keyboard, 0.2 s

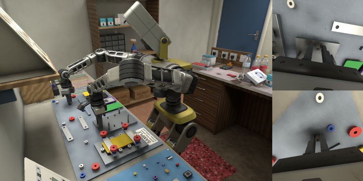R -474 554 1043, 0 100 0, -12 0 99, 15. L -212 535 758, -1 100 0, -45 0 89, 27. Base. Camera 1425, -1 42 91, 100 3 0

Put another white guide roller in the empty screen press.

R> d3 r5 s3 x5 L> a1 r5 s1
